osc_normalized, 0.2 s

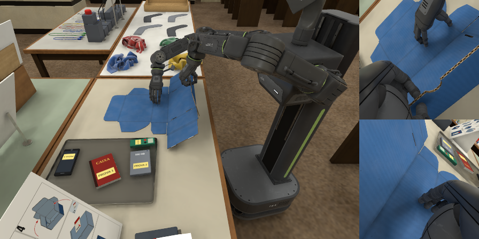R 597 -212 14, 0 3 -100, 29 96 3, 80, tips 13 -7 104, 18 85 105, 4 85 106, -10 86 102, -24 85 87. L 463 -80 147, -37 8 -92, -91 18 38, 0, tips 15 -31 90, 16 -42 92, 5 -38 52, -9 -35 47, -18 -35 43. Base. Camera 689 704 642, -16 -74 -65, -98 21 1

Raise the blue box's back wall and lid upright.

[0.000, 0.000, 0.000, 0.000, 0.000, 0.000, -0.89, 0.000, 0.000, 0.000, 0.000, 0.000, 0.000, 0.000, 0.000, 0.000, 0.000, 0.000, 0.000, 0.000, 0.000, 0.000, -0.105, 0.022, -0.099, -0.037, -0.171, 0.003, 1.00, 0.000, 0.000, 0.000, 0.000, 0.000, 0.000, 0.000, 0.000, 0.000, 0.000, 0.000, 0.000, 0.000, 0.000, 0.000, 0.000, 0.000, 0.000]
